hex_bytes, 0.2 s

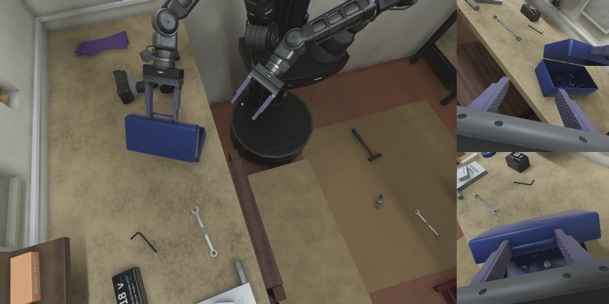R -214 670 420, -14 71 -69, -98 1 20, 74. L 50 713 467, -61 49 -62, -78 -27 56, 80. Camera 1776, -1 92 39, 100 1 0

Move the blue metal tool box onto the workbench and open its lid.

9908008B780173F8065E68007FF80080080080046F
